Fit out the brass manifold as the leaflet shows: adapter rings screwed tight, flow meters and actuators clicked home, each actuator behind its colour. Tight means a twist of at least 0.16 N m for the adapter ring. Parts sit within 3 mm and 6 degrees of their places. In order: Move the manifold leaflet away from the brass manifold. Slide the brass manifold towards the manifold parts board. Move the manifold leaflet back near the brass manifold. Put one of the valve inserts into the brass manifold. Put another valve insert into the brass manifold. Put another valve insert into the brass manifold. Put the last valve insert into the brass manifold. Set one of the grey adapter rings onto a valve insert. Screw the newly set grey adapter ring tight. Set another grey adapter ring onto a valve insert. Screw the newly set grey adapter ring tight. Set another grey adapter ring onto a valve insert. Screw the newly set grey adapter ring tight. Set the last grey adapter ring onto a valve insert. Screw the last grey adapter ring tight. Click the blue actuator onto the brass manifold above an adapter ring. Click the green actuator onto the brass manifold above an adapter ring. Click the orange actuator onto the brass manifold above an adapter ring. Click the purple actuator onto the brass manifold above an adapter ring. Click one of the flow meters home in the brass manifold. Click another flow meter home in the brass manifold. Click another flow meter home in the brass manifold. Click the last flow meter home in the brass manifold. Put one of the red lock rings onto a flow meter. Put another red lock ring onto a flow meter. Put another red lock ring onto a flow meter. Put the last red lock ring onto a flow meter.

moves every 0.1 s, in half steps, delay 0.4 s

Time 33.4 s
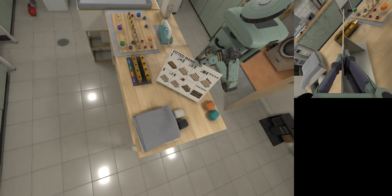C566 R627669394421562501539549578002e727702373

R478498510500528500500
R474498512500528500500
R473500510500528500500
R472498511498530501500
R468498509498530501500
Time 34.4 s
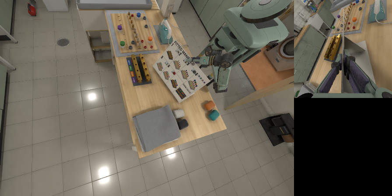C566 R615669400433562541574549547002e706706370

R441508512498518501500
R454512511500508500500
R474516505500502500500
R491518501
R501512497
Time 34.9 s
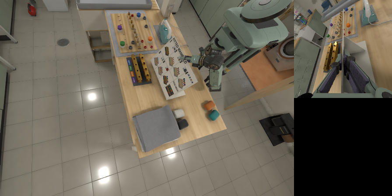C566 R601669403444562556583549528002e690703370

R502504499
R500502500500500500500
hold
R500498500
hold
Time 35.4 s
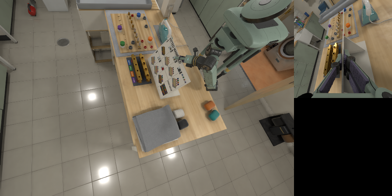C566 R595673405447562558584549524002e686704371

hold
hold
R500500500500500500524
hold
hold
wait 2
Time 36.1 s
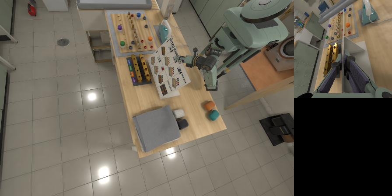C566 R595673405447562558584549524002e686704371

hold
R502500499500500500515
R509492492
R518482483
R527470472
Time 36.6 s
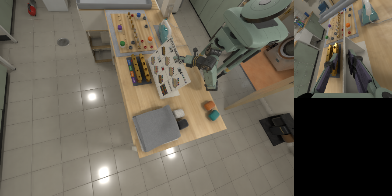C566 R595673405447562558584549524030e686704371

R533464464
R536460460
R535460462499500498505e533452492
R541472478495498489500e550436496
R547488498488496479500e562424500
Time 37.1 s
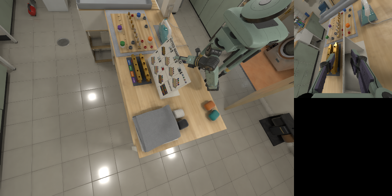C566 R598670402447562558584549524045e687702371

R554504513481492472500e571416506
R559510516476490468500e576406514
R561518517475488466500e572406522
R560526515476488463500e554420524
R554534513474488464500e536440522
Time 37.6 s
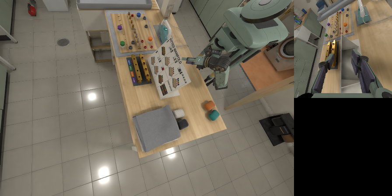C566 R609662395451568555587544524050e697689370

R548542511475488466500
R548554511474488467500
R547562510472488468500
R545570511473488470500
R545574511475488473500
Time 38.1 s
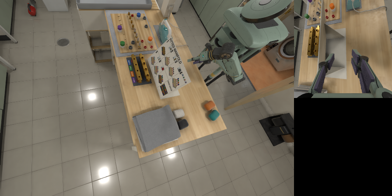C566 R624667398470589533594522526050e713669374

R539566508478490478500
R528546506485492484500
R515524505492496491500
hold
hold
